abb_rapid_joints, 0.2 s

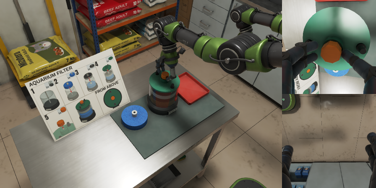R joints 9 41 36 -6 -116 -9, 606 -312 138, 0 0 -100, 100 0 0, 126, tips 0 -75 146, 12 74 147, -12 74 147. L joints -5 51 32 -3 -113 -6, 706 172 220, 18 -3 -98, -97 17 -18, 41, tips 0 31 145, 12 -27 146, -12 -27 146. Torso joints 845. Base. Camera 165 779 966, 51 -44 -74, -65 -76 0
T_ROB_R: MoveAbsJ [8.7,40.9,35.8,-6.2,-116.1,-9.4], vmax, fine, tool0;
T_ROB_R: g_MoveTo 126.1;
T_ROB_R: Set_thumb [0.0,-74.8,145.6];
T_ROB_R: Set_index [11.5,73.6,146.7];
T_ROB_R: Set_middle [-11.5,73.6,146.7];
T_ROB_L: MoveAbsJ [-4.6,51.2,32.2,-2.6,-112.5,-5.5], vmax, fine, tool0;
T_ROB_L: g_MoveTo 40.6;
T_ROB_L: Set_thumb [0.0,30.6,145.0];
T_ROB_L: Set_index [11.5,-26.8,146.2];
T_ROB_L: Set_middle [-11.5,-27.4,146.1];
Set_torso [845.0];
Set_base [0.0,0.0,0.0];

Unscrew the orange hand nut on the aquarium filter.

T_ROB_R: MoveAbsJ [8.7,40.9,35.9,-6.2,-116.1,-9.4], vmax, fine, tool0;
T_ROB_L: MoveAbsJ [-6.4,48.2,38.1,-20.3,-108.3,-44.0], vmax, fine, tool0;
T_ROB_L: g_MoveTo 41.5;
T_ROB_L: Set_thumb [0.0,29.8,144.9];
T_ROB_L: Set_index [11.5,-27.9,146.2];
T_ROB_L: Set_middle [-11.5,-28.5,146.1];
Set_base [0.1,0.0,0.0];
